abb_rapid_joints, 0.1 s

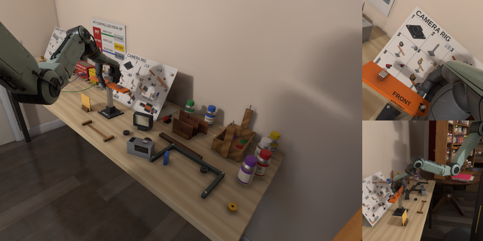R joints -84 33 78 -25 -81 37, 222 687 977, 4 1 -100, 72 70 3, 35, tips 19 28 149, 30 82 150, 8 82 150, -14 52 68. Torso joints 719. Base. Camera 405 -323 1354, 18 85 -50, 98 -15 11
MoveAbsJ [-84.3,33.4,77.6,-25.1,-80.8,37.0], vmax, fine, tool0;
g_MoveTo 34.9;
Set_thumb [19.0,28.1,148.7];
Set_index [30.3,82.2,149.6];
Set_middle [7.9,82.1,149.8];
Set_ring [-13.5,51.5,67.6];
Set_torso [719.0];
Set_base [0.0,0.0,0.0];

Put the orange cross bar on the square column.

MoveAbsJ [-84.3,33.3,77.0,-25.2,-80.1,37.3], vmax, fine, tool0;
g_MoveTo 20.5;
Set_thumb [20.5,43.5,144.9];
Set_index [29.6,75.7,148.8];
Set_middle [7.4,74.6,147.8];
Set_ring [-13.5,51.6,67.6];
Set_base [0.3,0.0,0.0];
